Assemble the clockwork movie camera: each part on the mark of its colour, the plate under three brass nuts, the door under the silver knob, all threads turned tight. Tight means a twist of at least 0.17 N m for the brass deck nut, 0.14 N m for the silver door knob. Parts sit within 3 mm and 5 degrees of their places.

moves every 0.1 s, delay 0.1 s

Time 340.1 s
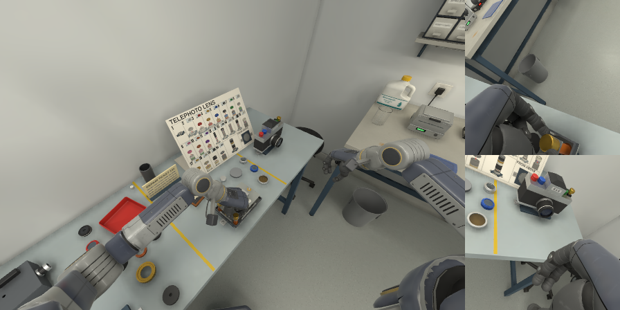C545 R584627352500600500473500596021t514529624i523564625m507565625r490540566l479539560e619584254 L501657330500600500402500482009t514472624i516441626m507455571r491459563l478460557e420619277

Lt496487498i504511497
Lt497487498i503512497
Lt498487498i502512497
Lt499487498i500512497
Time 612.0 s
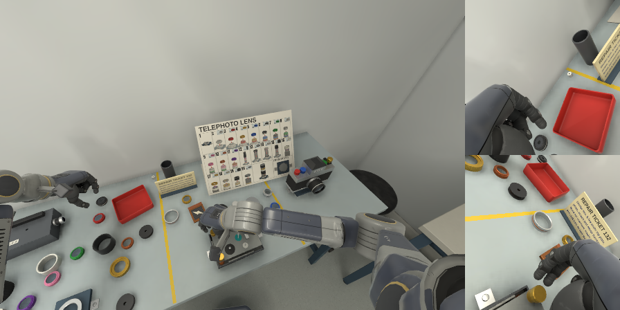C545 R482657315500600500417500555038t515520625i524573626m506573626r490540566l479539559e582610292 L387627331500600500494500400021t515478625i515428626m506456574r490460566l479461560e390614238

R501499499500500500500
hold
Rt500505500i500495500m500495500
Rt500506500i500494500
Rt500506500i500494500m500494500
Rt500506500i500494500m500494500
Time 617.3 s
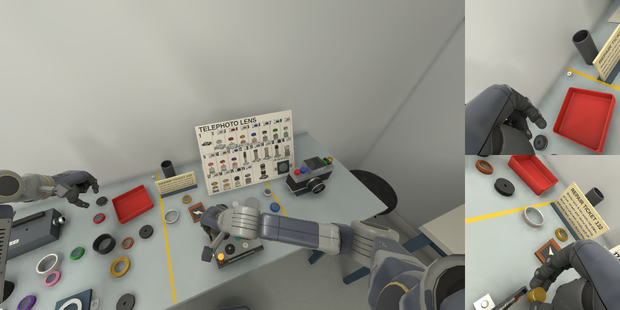C545 R482657315500600500426500567011t513534624i525558625m510562626r490543556l478542551e579615289 L387627331500600500494500400021t515478625i515428626m506456574r490460566l479461560e391614238

R501500500500504500500
R501500499500504500500
R501499499500504500500t510538480m495479489
R501499500500504500500
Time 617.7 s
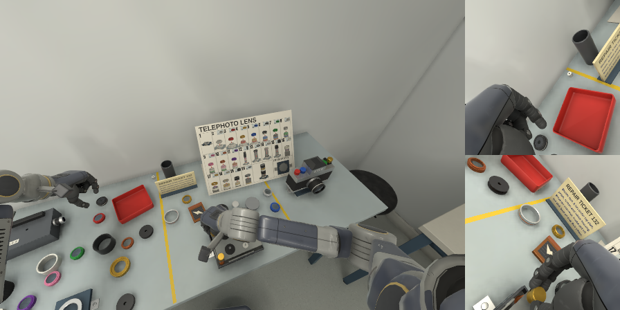C545 R482657315500600500430500572011t512534624i525558625m510562626r490543556l478542551e578617288 L387627331500600500494500400021t515478625i515428626m506456574r490460566l479461560e390614238

R501499500500504500500
R502499500500504500500
R502499500500504500500
R502499500500504500500
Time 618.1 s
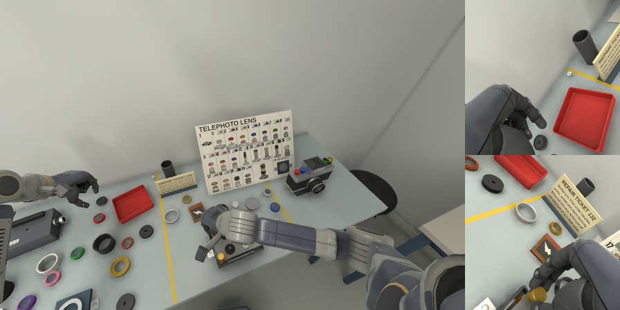C545 R482657315500600500434501575011t512534624i525557625m509562626r490543556l478542551e577618287 L387627331500600500494500400021t515478625i515428626m506456574r490460566l479461560e391614238

R502499500501504500500
Rt513538481i495482492
R502499500500502500500
hold
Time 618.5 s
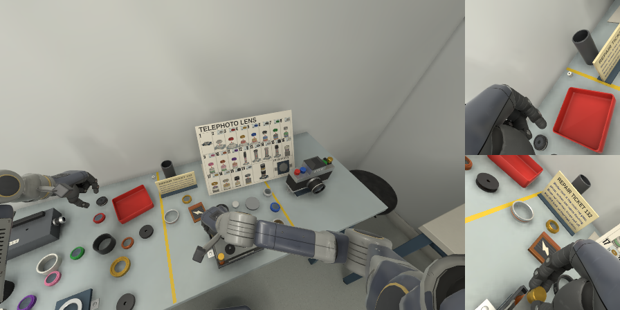C545 R482657315500600500437500578011t512534624i526557625m508562626r490543556l478542551e576619286 L387627331500600500494500400021t515478625i515428626m506456574r490460566l479461560e390614238

R501499500500502500500
Rt513538480m497478489
R501499500500502500500
Rt514538480i494481491m499480489
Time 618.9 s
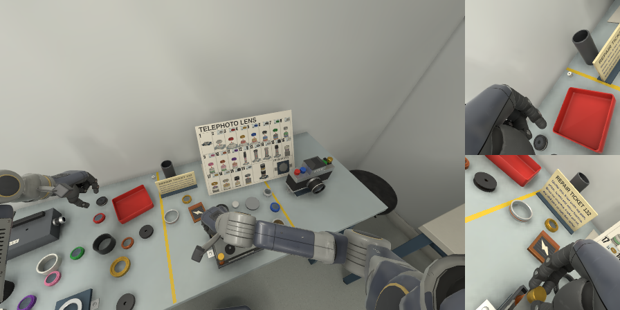C545 R482657315500600500439500579008t512535624i526558625m503558625r490543556l478542551e576619286 L387627331500600500494500400021t515478625i515428626m506456574r490460566l479461560e390614238

Ri494479490m504487493
R500499501500502500500
Rt510537480i500473488m501493496
R497499497500501501500t507537480i502472488m501504503
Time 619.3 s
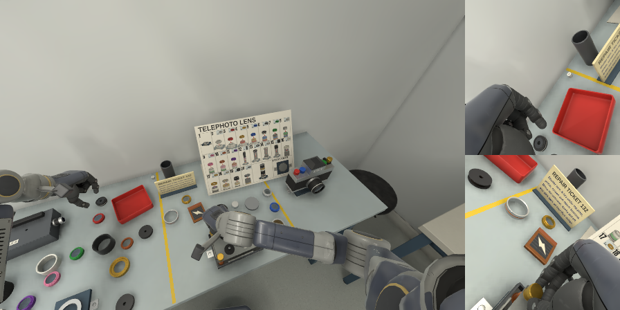C545 R482657316501600500441501580004t517535624i517563626m505544618r490543556l478542551e575620285 L386627331500600500494500400021t515478625i515428626m506456574r490460566l479461560e390614238

R497499497501501501500t506535482i502474490m500499500
R496499496500501501500
R496499496i495472488m500495497
R497499497500501500500i494472487m501500500
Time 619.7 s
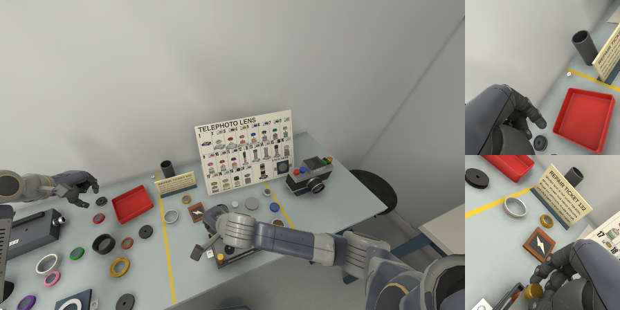C545 R482657316500600500442500582003t516536624i526563627m505544618r490543556l478542551e575620285 L387627331500600500494500400021t515478625i515428626m506456574r490460566l479461560e390614238

R498499498
Rt507535482m500502502
R497499497499500501500
hold
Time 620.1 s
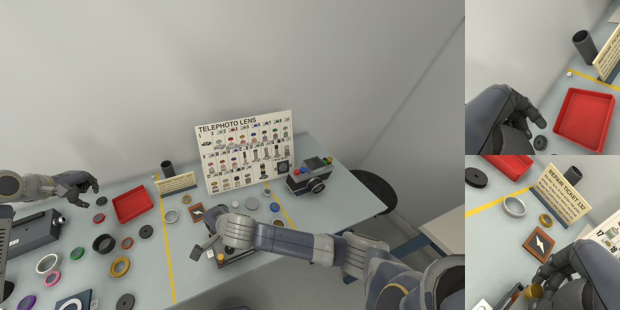C545 R482657316501600500443500582003t516536624i522564627m505543618r490543556l478542551e574620285 L387627331500600500494500400021t515478625i515428626m506456574r490460566l479461560e390614238

hold
R498499498500500500500t505527488i498478491
Rt502510497i500492498m500501501
Rt500499500i500501500m500501500
Rt500498500i499502500m500502500
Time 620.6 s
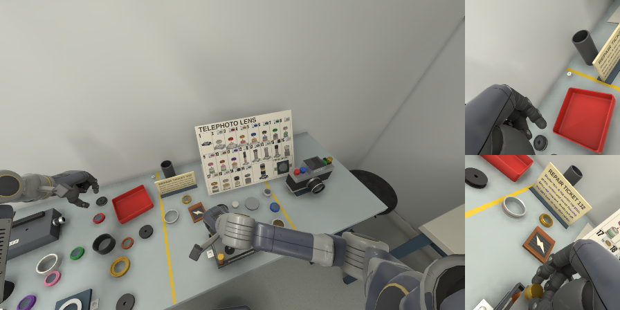C545 R483657316501600500444500583004t515535624i523564627m505543618r490543556l478542551e574620285 L387627331500600500494500400021t515478625i515428626m506456574r490460566l479461560e390614238

Rt500497500i499503500m500504501
Rt500497499i499504499m500506501
Rt500489500i500509499m501521506r500500503l501498503
Rt500488500i501507499m501531507r500499504l500499503
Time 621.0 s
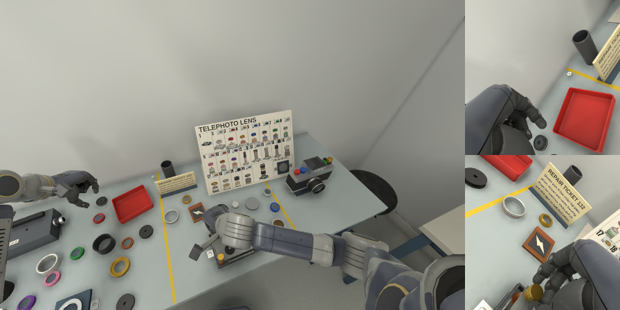C545 R483657316501600500444501583010t515531624i522567627m505545617r490543556l478542551e574620285 L387627331500600500494500400021t515478625i515428626m506456574r490460566l479461560e390614238

Rt500491501i501504500m502532508r500498507l500499504
Rm501521504r500499504l500499502
Rm500503501r500501503l501498504
Ri501499499m500495500r500500502
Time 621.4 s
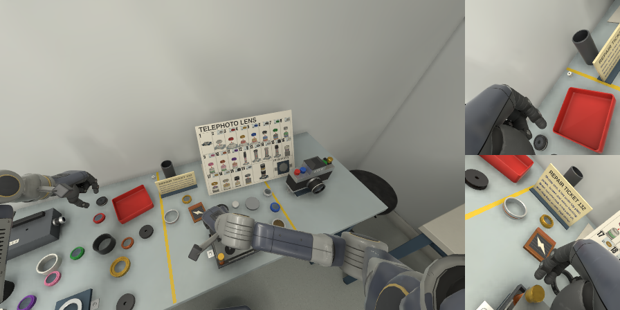C545 R482657316501600500444500583042t515520625i523574626m507580625r490541562l478540555e574620285 L387627331500600500494500400021t515478625i515428626m506456574r490460566l479461560e391614238

Rr500500502
Rt500501500l500500502
Rr500499501
Rr500499501
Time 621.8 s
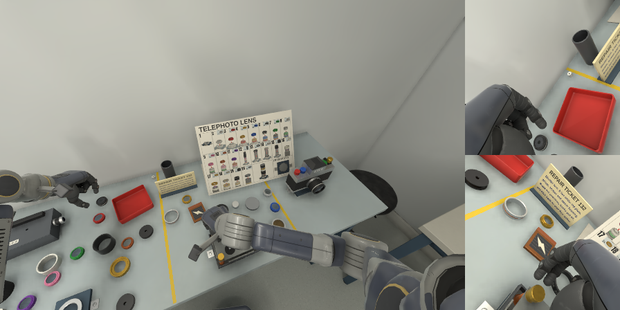C545 R482657315501600500444500583038t515521625i524573625m507573625r490541565l479539559e574620285 L387627331500600500494500400021t515478625i515428626m506456574r490460566l479461560e390614238

Rr500499501
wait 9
R501500499500493500500
R501500499500487500500
R501499499500484501500
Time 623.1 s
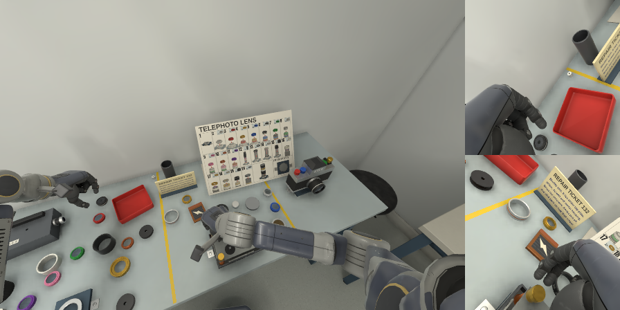C545 R482657315501600500436501577038t515521625i524573625m507573625r490540566l478539559e577619286 L387627331500600500494500400021t515478625i515428626m506456574r490460566l479461560e391614238

R501499499500484501500
R501500499500484500500
R501500500500484500500
R501499500500484500500e510481515
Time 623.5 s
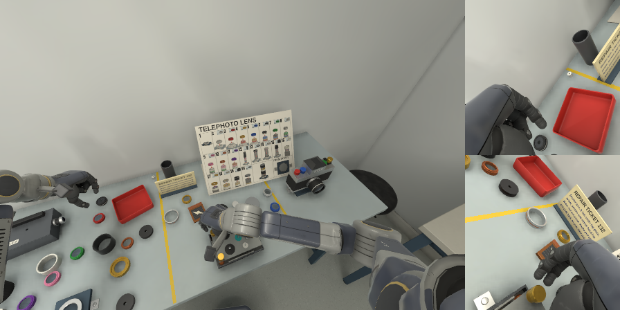C545 R482657316501600500419500558038t515521625i524573625m507573625r490540566l478539559e581613290 L387627331500600500494500400021t515478625i515428626m506456574r490460566l479461560e390614238

R501499499500484500500
R501500498500484500500
R501500499500484500500
R501499499500484501500
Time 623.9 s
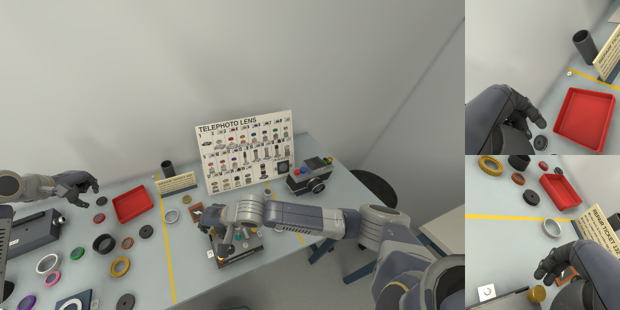C545 R482657315501600500407501536038t515521625i524573625m507573625r490540566l478539559e584604297 L387627331500600500494500400021t515478625i515428626m506456574r490460566l479461560e390614238

R501499499500485501500
R501500499500491500500
hold
hold
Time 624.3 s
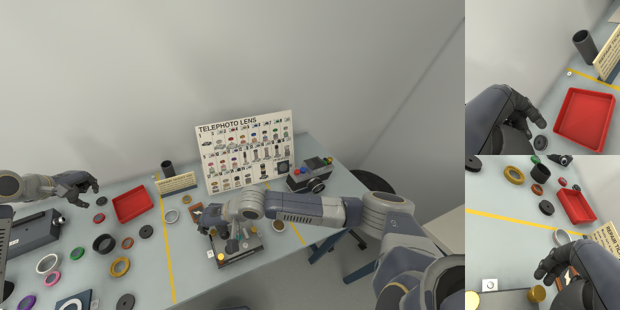C545 R482657315501600500403500523038t515521625i524573625m507573625r490540566l478539559e585600300 L387627331500600500494500400021t515478625i515428626m506456574r490460566l479461560e390614238

R501499499
Rt500505499i500497500m500496500
Rt500506499i500496500
Rt500505500m500495500
Rt500503500i500496500m500495500
Rt500503500i500496500
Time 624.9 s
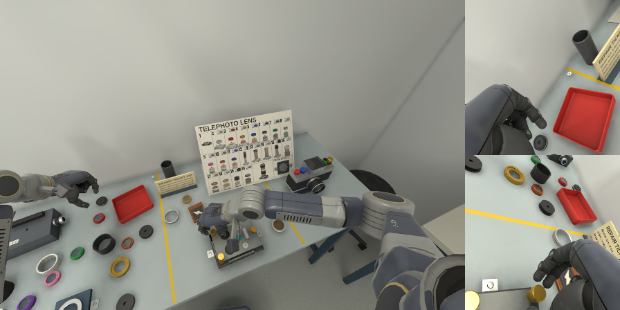C545 R482657315500600500403500523029t515526624i524570625m507569625r490540566l478539559e585600300 L387627331500600500494500400021t515478625i515428626m506456574r490460566l479461560e390614238

Rt500503500m500495500
Rt500503500i500496500m500495500
Rt500503500i500496500m500495500
Rt500503500i500496500m499500500
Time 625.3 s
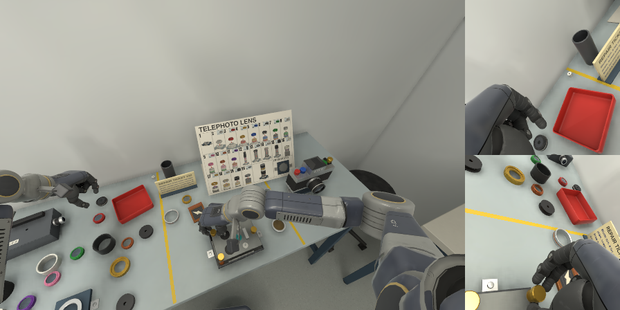C545 R482657315500600500403500523021t515529624i524565625m507564625r490540566l478539559e585600300 L387627331500600500494500400021t515478625i515428626m506456574r490460566l479461560e390614238

Rt500504500i500496500m500501500
Ri500501500
Rt500499500i499500500m500499500
Rt501511496i499494498m500493497r500500499l500500499
Rt502521492i498488496m499488495r500500497l501500497
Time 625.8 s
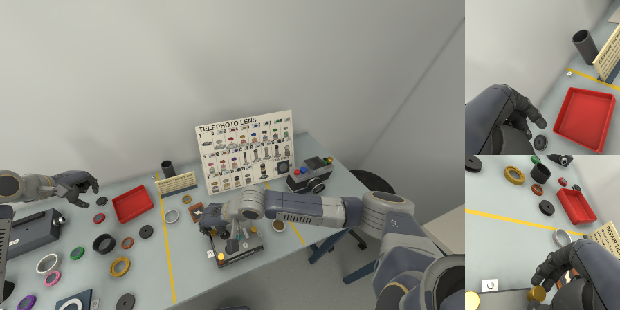C545 R482657315500600500403500523017t515532624i524564625m506564626r490540566l478539559e585600300 L387627331500600500494500400021t515478625i515428626m506456574r490460566l479461560e390614238

Rt502522492i498487496m499488495
Rt502524490i498487495m499487494r500500497l501501497
Ri498487496m500488495r500500497l501501497
Rt503524490
Rr500500497l500500498
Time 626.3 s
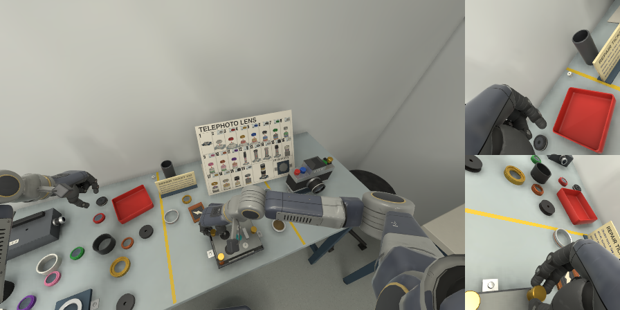C545 R482657315500600500403500523012t515535623i525561625m506562625r490540561l479540555e585600300 L387627331500600500494500400021t515478625i515428626m506456574r490460566l479461560e390614238

hold
Rr500501497l500500498
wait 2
Rr499501499l500501499
hold
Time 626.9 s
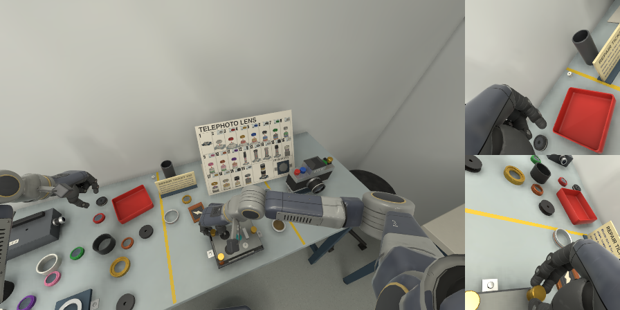C545 R482657315500600500403500523012t516535623i525561625m506562625r490542556l478541551e585600300 L387627331500600500494500400021t515478625i515428626m506456574r490460566l479461560e390614238

hold
Rr500501499l500501499
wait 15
R501499499500502500500
R501499499500504500500
R501499499500504500500
R501499499500504500500
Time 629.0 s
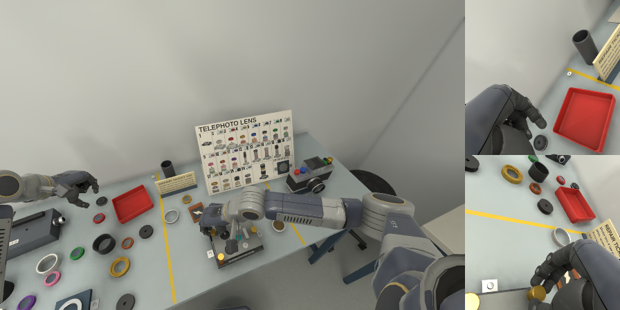C545 R482657315500600500404500527012t515535623i525561625m506562625r490542556l478542551e585601299 L387627331500600500494500400021t515478625i515428626m506456574r490460566l479461560e390614238

R501499499500504500500
R501499499500504500500
R501499499500504500500
R501499499500504500500
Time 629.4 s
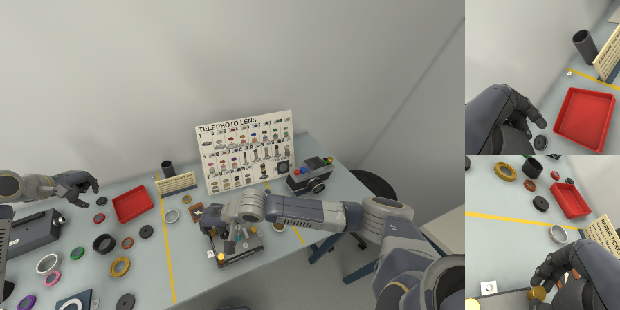C545 R482657315500600500405500532012t514535623i525561625m506562625r490542556l478542551e585603297 L387627331500600500494500400021t515478625i515428626m506456574r490460566l479461560e390614238

R501499499500503500500t505526489i497487495m499486494r500501500
R501499500500504500500t506529486i496485494m499484492
R501499500500504500500t506532484i496483493m499483491
R501499500501504500500t507534483m499482491
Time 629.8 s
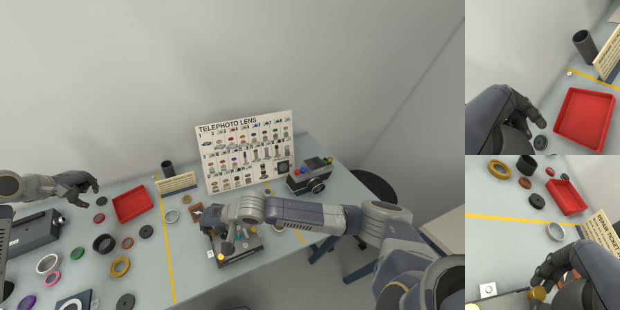C545 R482657315500600499407500537012t514535623i525561625m506562625r490543556l478542551e584605296 L387627331500600500494500400021t515478625i515428626m506456574r490460566l479461560e390614238

R501499500501504500500i496482493
R501499500500504500500
R501499500500504500500
hold
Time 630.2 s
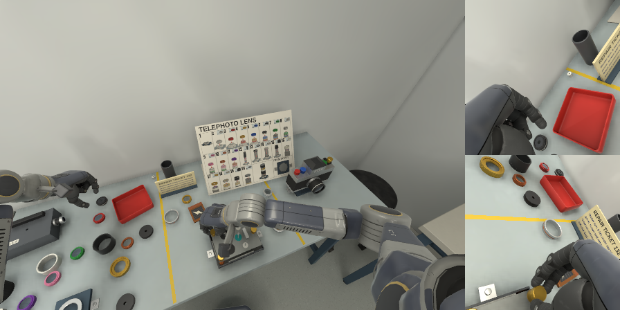C545 R482657315500600500410500543012t513535623i523561625m506562625r490543556l478542551e584607295 L387627331500600500494500400021t515478625i515428626m506456574r490460566l479461560e390614238

hold
R501499500500502500500
Rt510534482
hold
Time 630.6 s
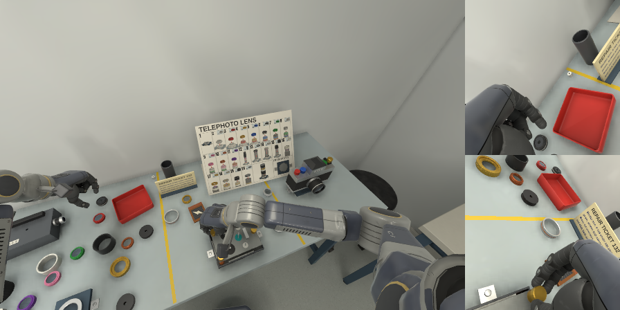C545 R482657315500600500411500545011t512535623i523561625m506562625r490543556l478542551e584608294 L387627331500600500494500400021t515478625i515428626m506456574r490460566l479461560e390614238

R501499500501502500500
hold
R501499500500502500500
hold
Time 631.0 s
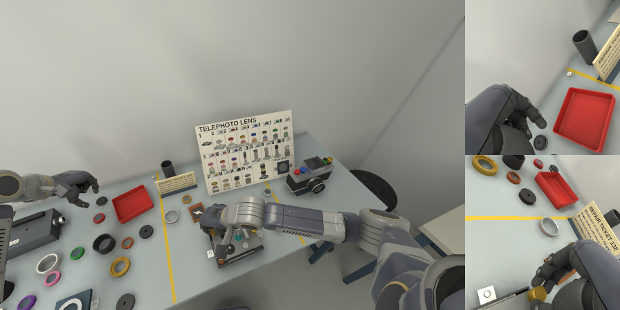C545 R482657315500600500411500546011t513535623i523561625m506562625r490543556l478542551e583608294 L387627331500600500494500400021t515478625i515428626m506456574r490460566l479461560e390614238

hold
R501499500500502500500
hold
R501499500500502500500
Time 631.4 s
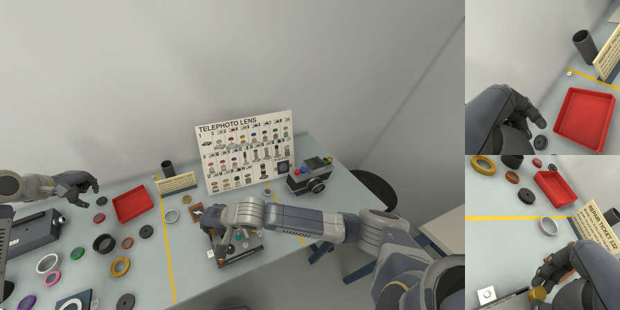C545 R482657315500600500412500548011t512535623i523561625m506562625r490543556l478542551e583609293 L387627331500600500494500400021t515478625i515428626m506456574r490460566l479461560e390614238

hold
R501499500501502499500t511534482i498482492
hold
R501499500500502500500
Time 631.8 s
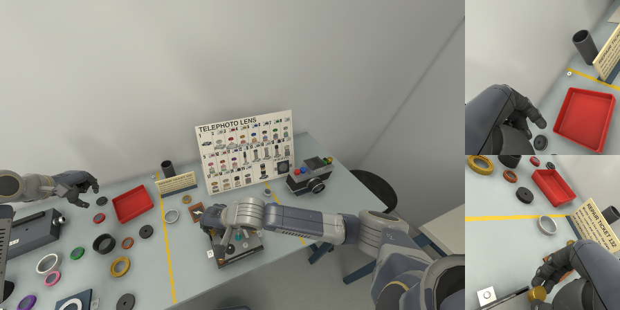C545 R482657315501600500413500550011t513535623i525561625m506562625r490543556l478542551e583609293 L387627331500600500494500400021t515478625i515428626m506456574r490460566l479461560e390614238

hold
R500499498500502500500
Rt510534482i494481492m500485493
R500499499500501500500
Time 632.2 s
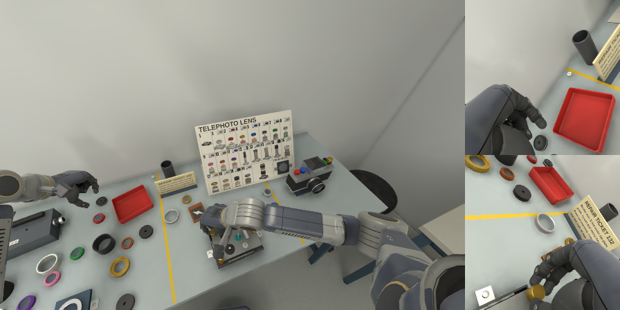C545 R482657316500600500414500552010t514536623i526561625m506560624r490543556l478542551e583610292 L387627331500600500494500400021t515478625i515428626m506456574r490460566l479461560e390614238

R500499499500501500500
R500499498500502500500
hold
R500499497500501500500
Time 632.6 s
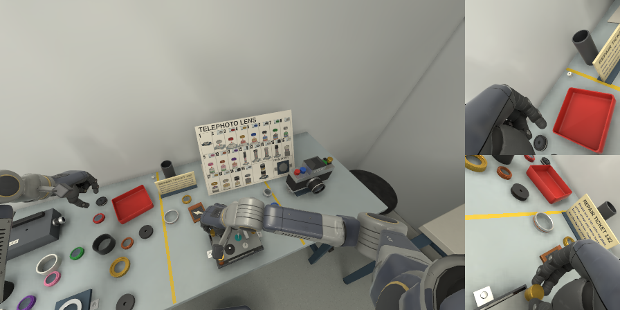C545 R482657316500600500415500553011t515535623i523563625m507559624r490543556l478542551e582611292 L387627331500600500494500400021t515478625i515428626m506456574r490460566l479461560e390614238

R500499497500501500500
R499499497500502500500
R499499497500503500500
R500499497500504500500
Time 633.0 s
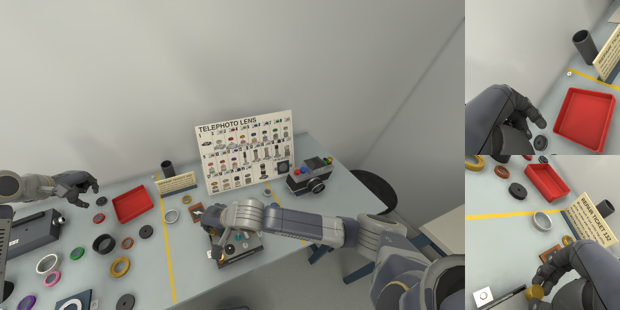C545 R482657316501600500416500555011t515535623i523563625m507559624r490543556l478542551e582611291 L387627331500600500494500400021t515478625i515428626m506456574r490460566l479461560e390614238

hold
R499499497500502500500
hold
hold
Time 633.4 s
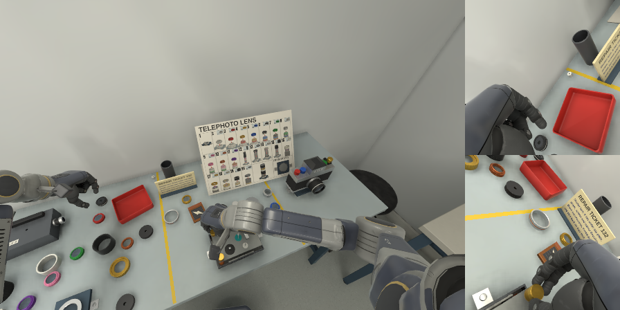C545 R482657316501600501419500559011t515535623i523563625m507559624r490543556l478542551e581612290 L387627331500600500494500400021t515478625i515428626m506456574r490460566l479461560e390614238

Rt507526488i498483494m498490495
Rt503510497i500494498m499497498
Rt500499500i500501500m500501500
Rt500498500i499502500m501503500
R500500497t501497500i499503500m501503500
Rt501497500i499504500m501504500
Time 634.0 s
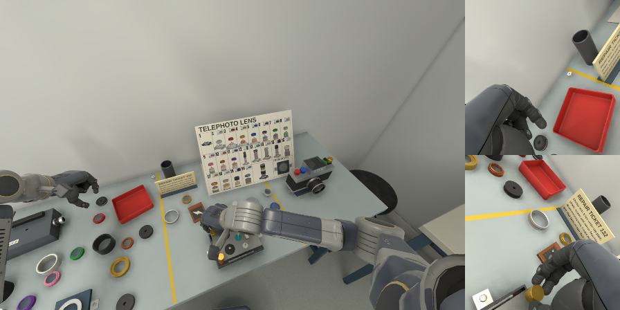C545 R482657316500600500419500559016t514532624i523565626m507561624r490543556l478542551e581613290 L387627331500600500494500400021t515478625i515428626m506456574r490460566l479461560e390614238

Rt501488500i500510500m501512501r500499502l500499504
Ri501507500m500513501r500498506l500499503
Rt500492501i501504500m499509501r500499504l501498506
Rm499502500l500499503
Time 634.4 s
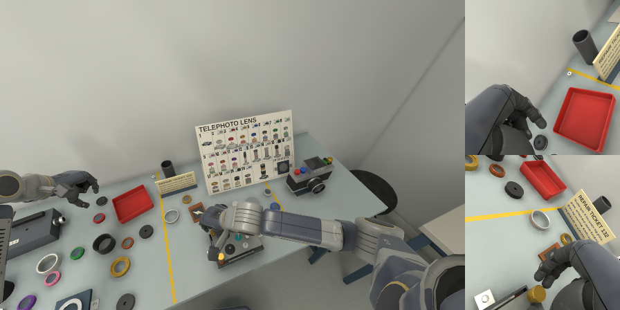C545 R482657315500600500419500559037t515521624i523573626m507574625r490541560l478541554e581613290 L387627331500600500494500400021t515478625i515428626m506456574r490460566l479461560e390614238

Rm499498500r500500502l500500503
Rl500500502
Rm500499500r500500502
Rr500500502
Rr500500502l501500501
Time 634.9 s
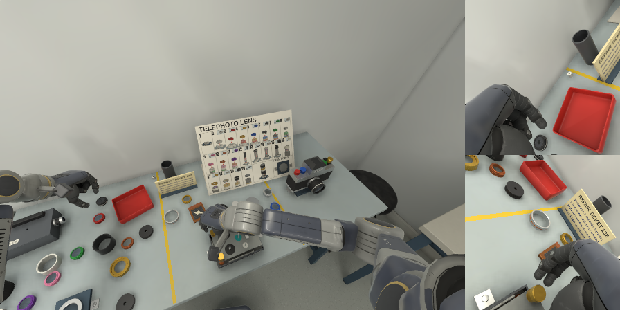C545 R482657315501600500419500559038t515520625i523573626m506573625r490541564l478540558e581613290 L387627331500600500494500400021t515478625i515428626m506456574r490460566l479461560e390614238

Rr500500502
hold
Rr500499501l500500501
Rr500499501
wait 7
R501499499500503500500
R501499499500505500500
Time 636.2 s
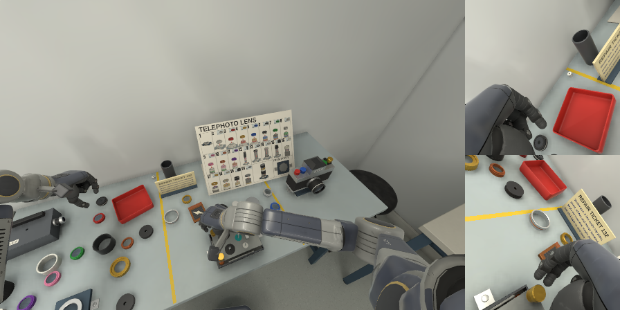C545 R482657315501600500420500560038t515520625i523573626m506573625r490540566l479539560e581613290 L387627331500600500494500400021t515478625i515428626m506456574r490460566l479461560e390614238

R501499499500506500500
R501500499500507501500
R501500499500507500500
R501500499500507500500
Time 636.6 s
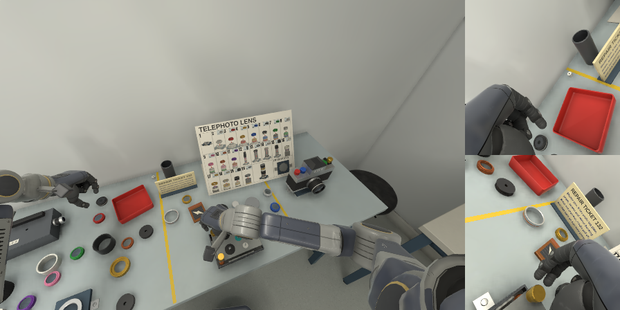C545 R482657315500600500426500568038t515520625i523573626m506573625r490540566l479539560e579616288 L387627331500600500494500400021t515478625i515428626m506456574r490460566l479461560e390614238

R501499500500507500500
R501499500500506500500
R501499499500506500500
R501500499501507500500
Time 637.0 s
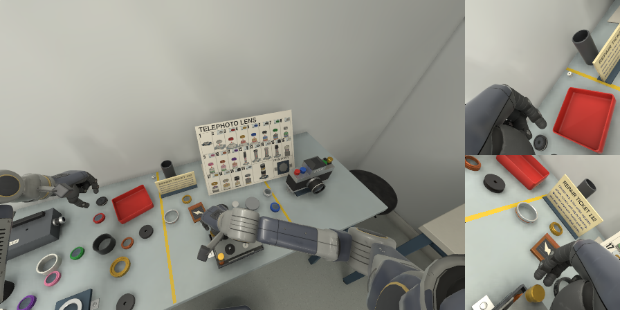C545 R482657316500600500434500575038t515520625i523573626m506573625r490540566l479539560e577618286 L387627331500600500494500400021t515478625i515428626m506456574r490460566l479461560e390614238

R500500498500507500500
R500499498500506500500
hold
hold
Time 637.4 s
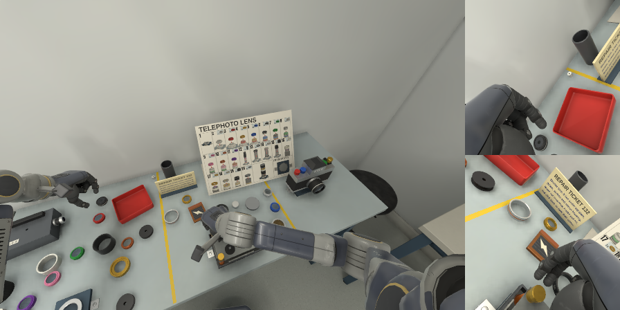C545 R482657315500600500440500580038t515520625i523573626m506573625r490540566l479539560e575620284 L387627331500600500494500400021t515478625i515428626m506456574r490460566l479461560e390614238

R502500500t500506500i500495500m500496500
Ri500494500m500495500
Rt500506500i500494500m500495500
Rt500506500i500494500m500495500
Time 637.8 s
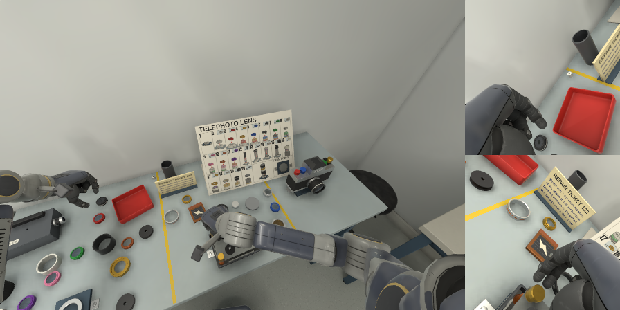C545 R482657315500600500440500580028t515526625i524568626m506568625r490540566l479539560e575620284 L387627331500600500494500400021t515478625i515428626m506456574r490460566l479461560e390614238

Rt500505500i500494500m500495500
Rt500505500i500494500m500495500
Rt500505500i500499500m500495500
Rt500505500m500495500
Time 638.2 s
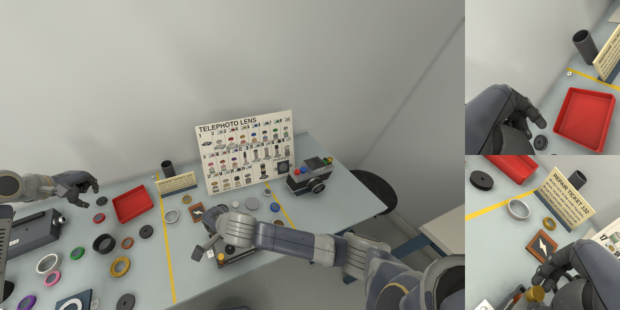C545 R482657316500600500440500580017t515531625i524563626m506562625r490540566l479539560e575620284 L387627331500600500494500400021t515478625i515428626m506456574r490460566l479461560e391614238

Rt500501499m500495500
Rt501509497i499493498m500496498
Rt502523491i498486496m499490495r500500498l500500498
Rt503528488i498483494m499487493r500500497l501500497
Rt503528488m499488494
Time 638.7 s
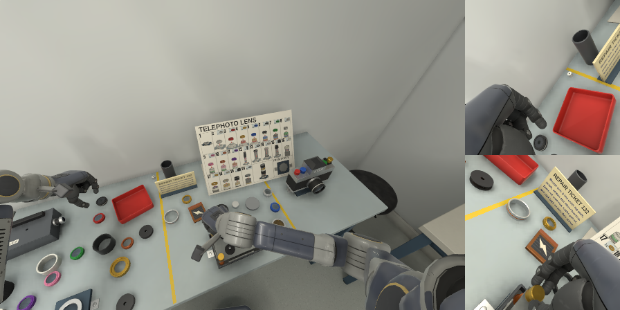C545 R482657315501600500440500580012t515534624i524562626m506560625r490540565l479540559e575620284 L387627331500600500494500400021t515478625i515428626m506456574r490460566l479461560e390614238

Ri497484494r500500497l501501497
Rt504528488r500500497
Ri496483494m500489495l500500498
Rt504529487m500489494r500500497l500500498
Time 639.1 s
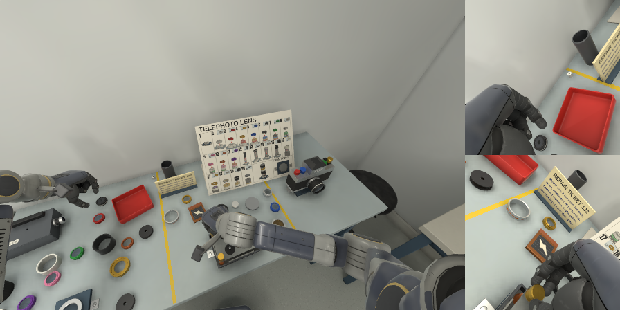C545 R482657315500600500440500580011t514535624i524562626m506559624r490540561l479540555e575620284 L387627331500600500494500400021t515478625i515428626m506456574r490460566l479461560e390614238

Rt504530486m500488494l500500498
Ri497482493r500501497l500501498
Rt504531486l500501498
Rt505532485i497481493m500487494
Rr499501499l500501498
Rt505534483i496480492m499486493
Rt505536482m499485492r499501499
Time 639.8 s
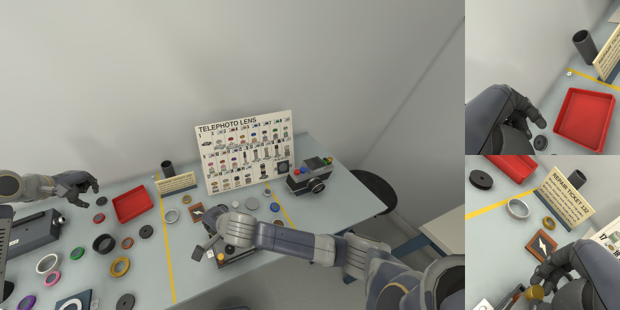C545 R482657316500600500440500580010t515535624i526562626m506558624r490542557l478542551e575620284 L387627331500600500494500400021t515478625i515428626m506456574r490460566l479461560e390614238

Ri495480492r500501499
Rm499486492r500502499
hold
R500499498
hold
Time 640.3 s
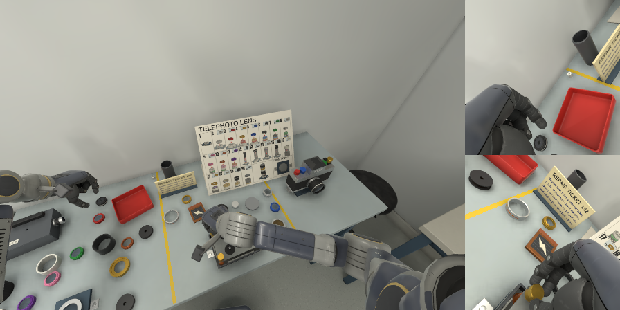C545 R482657316500600500440500580009t514536624i526562626m505557624r490543556l478542551e575620284 L387627331500600500494500400021t515478625i515428626m506456574r490460566l479461560e390614238

hold
hold
hold
hold
R501499499
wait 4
R500499499500501500500
R500499499500503500500
